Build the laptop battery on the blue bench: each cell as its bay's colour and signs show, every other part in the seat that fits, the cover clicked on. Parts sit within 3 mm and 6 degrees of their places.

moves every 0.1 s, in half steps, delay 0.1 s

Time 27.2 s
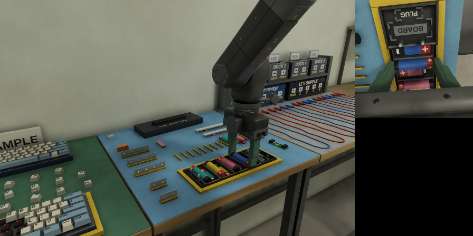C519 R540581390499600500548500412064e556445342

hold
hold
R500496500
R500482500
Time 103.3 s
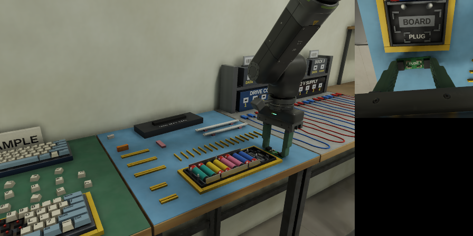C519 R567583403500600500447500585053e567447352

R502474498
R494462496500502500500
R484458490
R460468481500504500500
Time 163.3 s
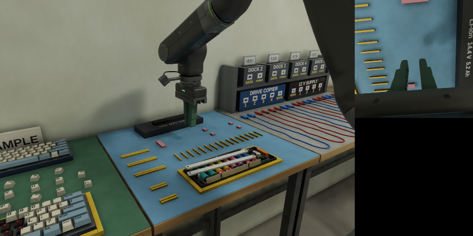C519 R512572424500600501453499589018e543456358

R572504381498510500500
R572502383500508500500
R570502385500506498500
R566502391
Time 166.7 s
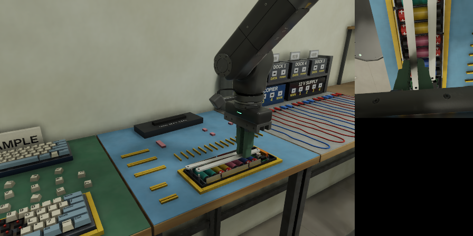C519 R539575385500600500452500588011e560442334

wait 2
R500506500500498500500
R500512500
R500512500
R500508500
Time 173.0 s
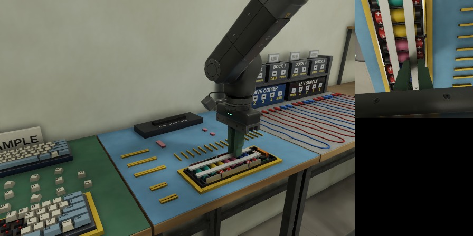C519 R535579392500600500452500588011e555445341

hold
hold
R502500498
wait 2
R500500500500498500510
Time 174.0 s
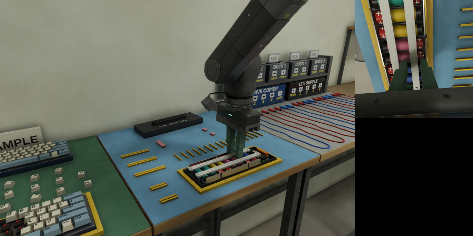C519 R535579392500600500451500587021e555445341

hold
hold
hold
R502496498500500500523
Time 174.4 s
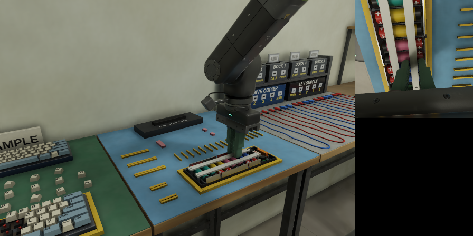C519 R535579392500600500451500587015e555445341

R500482500
R496468506
R480464528
R465470555
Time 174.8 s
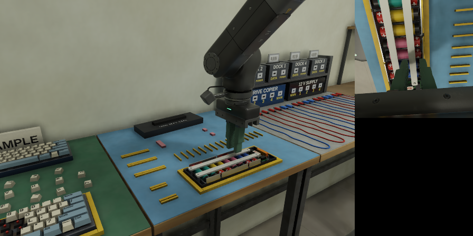C519 R534573395500600500451500587039e557444340

R445484583500498500500
R434494601500496500500
R426500607500496500500
R426500609500496500500
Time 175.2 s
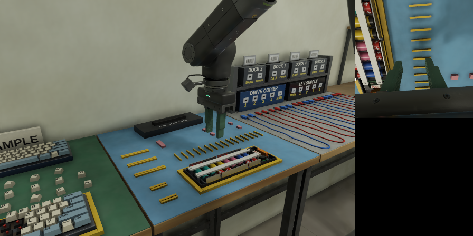C519 R520571415500600500449500586038e548451352

R426498609502494500500
R428498609
R428498609502496500500
R428500609
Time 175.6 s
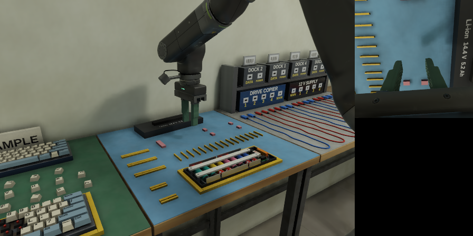C519 R504571439501600500446500584038e538465367

R432500601500498502500
R440498589
R459496561
R479498530
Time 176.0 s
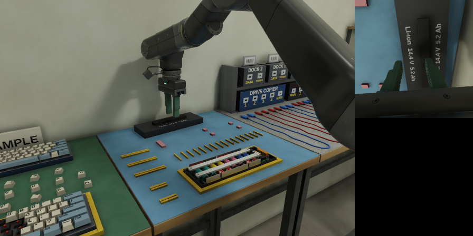C519 R492572458501600499445501584038e529481379

R494496510
hold
hold
hold
R498510498
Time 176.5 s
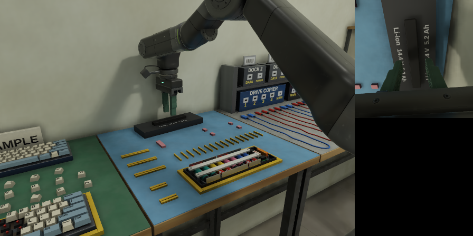C519 R491571459500600500445500584038e529483380

R498522498
R500532498
R502530498
R502520498
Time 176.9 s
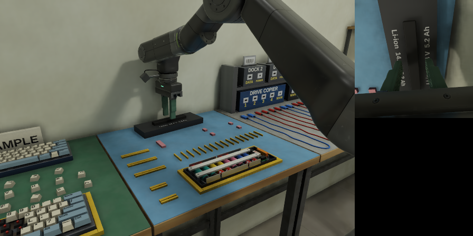C519 R490577459500600500445500584038e528485381

R500508498502500500462
R500502500
R502500498500500500500
hold
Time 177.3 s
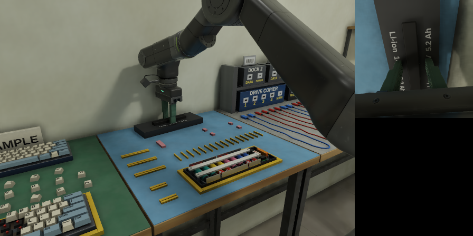C519 R490579459500600501445500584038e528485381

R502498498
hold
R500494500
R502480498
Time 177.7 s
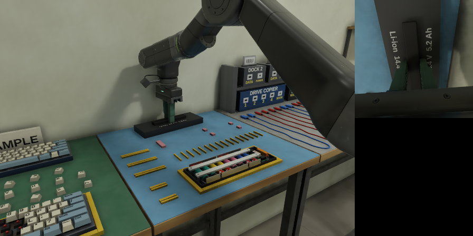C519 R490579459500600500445500584019e528485381

R506464492
R516456472
R529460449
R545474425500502500500
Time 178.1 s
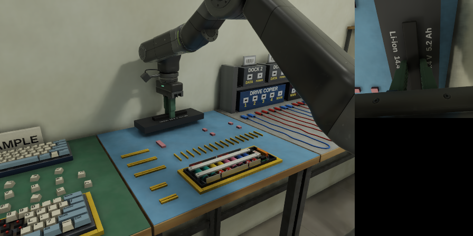C519 R492572455500600500446500584019e531477376

R554490407
R560498397500504500500
R560498395
R560498395498504500500
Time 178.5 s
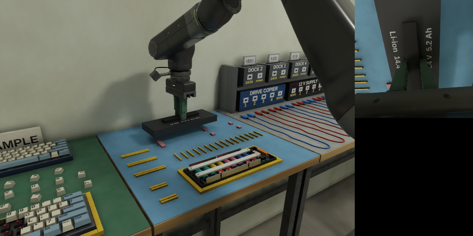C519 R504570436500600501447499585019e540461362

R560498395498506500500
R562500395
R562502395500504498500
R560504395
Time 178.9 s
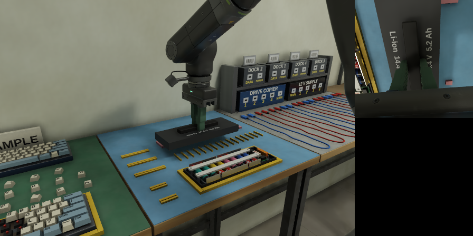C519 R517570413499600501450499587019e549450348

R558506397
R556506403498502500500
R551506415
R535502441
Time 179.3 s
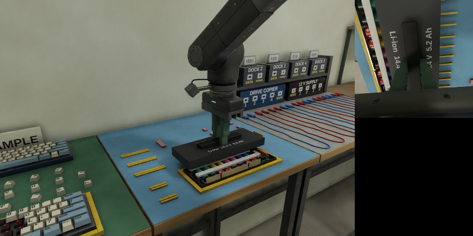C519 R529572392500600500452500588019e557443336

R517500468
R506500488
hold
hold
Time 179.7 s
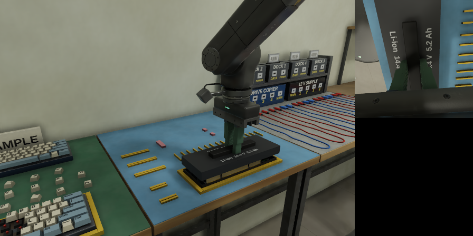C519 R532572386500600500452500588019e558442333

R500504500
R500510500
R500512500
R502512500
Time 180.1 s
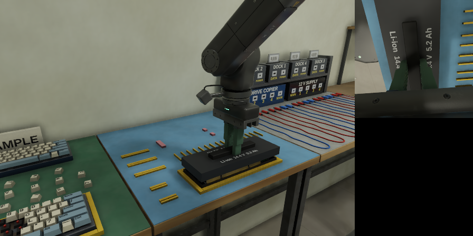C519 R532574386500600500452500588019e557443335

R502510498
R502506498
R500504500
R500504500
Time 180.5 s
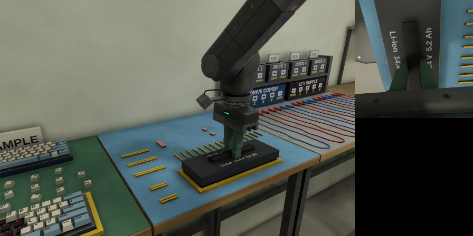C519 R532576386500600500452500588019e556443336

R500504500
R502504498
hold
hold
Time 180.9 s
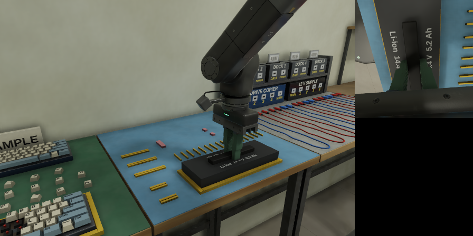C519 R532577386500600500452500588019e556443336

R502506498
R502508498
R502512498
R502514498
R502516498
R500516498
hold
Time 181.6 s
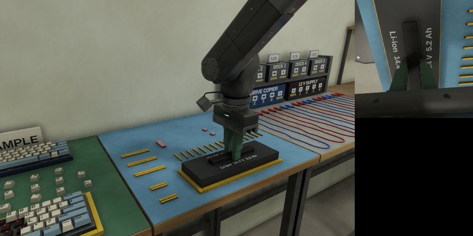C519 R532577386500600500452500588019e555443337

hold
R502510498
R502504498
R502500498
R502496498
hold
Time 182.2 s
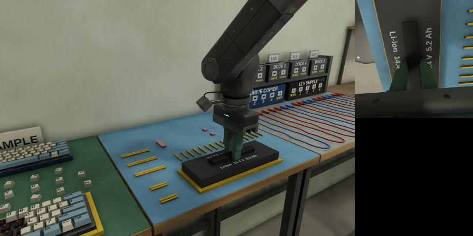C519 R532577386500600500452500588019e556443336

R500494498
hold
R500496500
R502496500
hold
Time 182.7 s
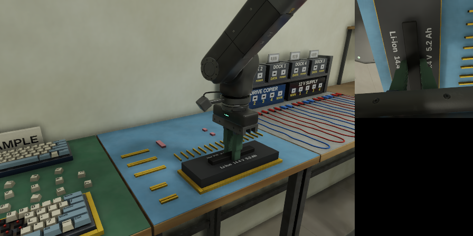C519 R532577386500600500452500588019e556443336

hold
hold
R500498498
R500500498500500500513
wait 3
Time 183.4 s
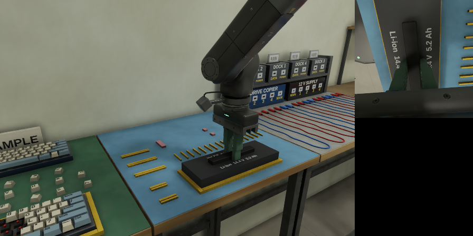C519 R532577386500600500452500588032e556443336

R502498500
R502484500
R502464498
R500434498
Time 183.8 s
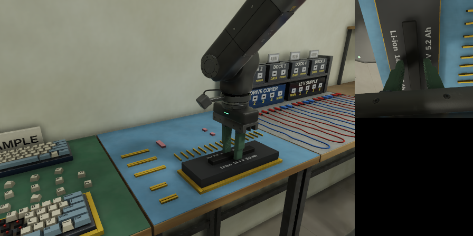C519 R532573386500600500452500588032e558442334

R500412498
R502414498
R502430500
R500460500
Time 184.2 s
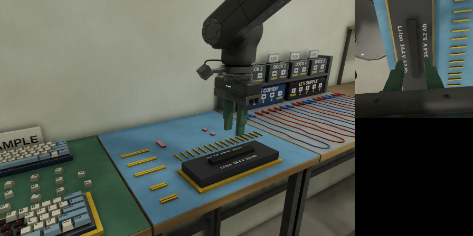C519 R532556386500600500452500588032e567438324

hold
R500500500
hold
hold
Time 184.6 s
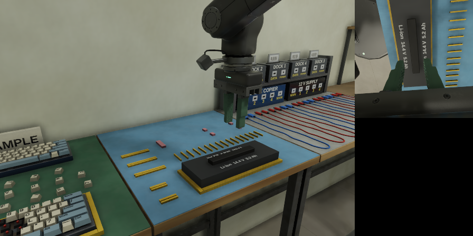C519 R532554386500600500452500588032e568438323

hold
hold
hold
hold
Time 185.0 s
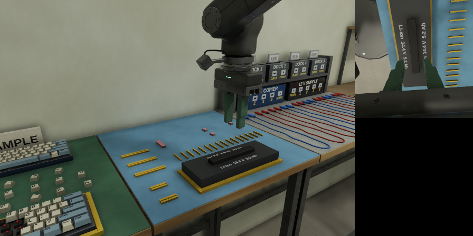C519 R532554386500600500452500588032e568438323

hold
hold
hold
hold
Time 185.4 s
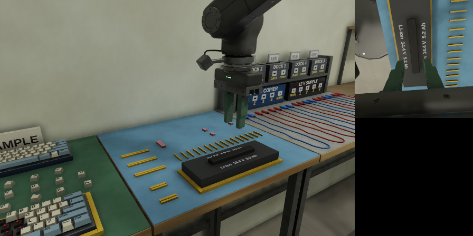C519 R532554386500600500452500588032e568438323

done
